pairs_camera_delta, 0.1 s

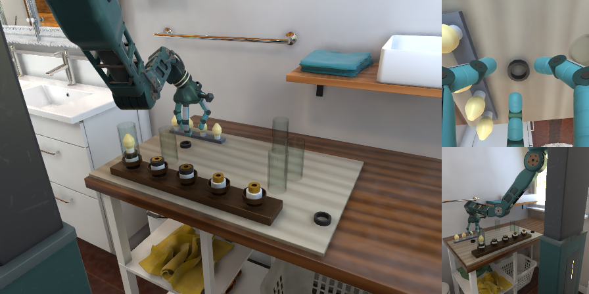R -100 -65 1142, 4 90 44, -93 20 -31, 51, tips 0 -34 152, 29 17 152, -29 17 152. Base. Camera 528, -4 -90 -44

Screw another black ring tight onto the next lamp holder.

position x=-22 y=+14 z=+19 rotation rx=+0.6 ry=-0.9 rz=-0.4 grip=-1 thumb thumb_x=+0 thumb_y=+0 thumb_z=+0 index index_x=+0 index_y=+0 index_z=+0 middle middle_x=-1 middle_y=+0 middle_z=-1 | base forward=+0 left=+0 turn_left=+0.0
